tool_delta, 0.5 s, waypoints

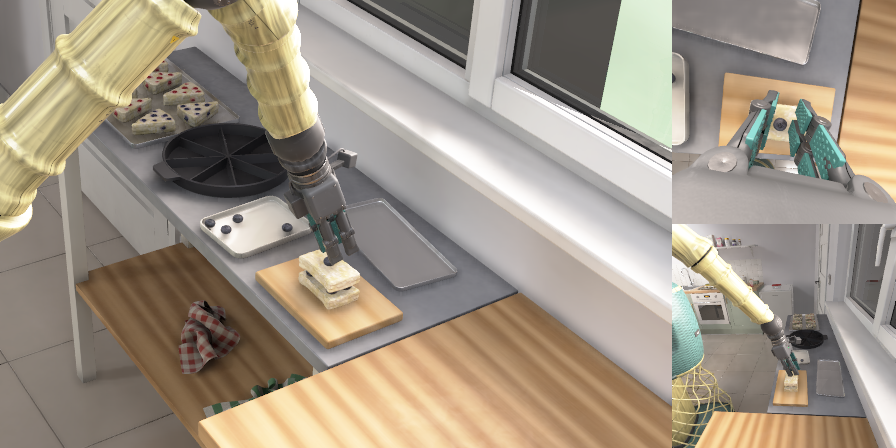R 53 994 1503, 32 94 16, 43 1 -90, 25. Base. Camera 1105, 3 54 84, 100 -5 0

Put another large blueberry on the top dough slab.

R454356479500500500500 B500500500
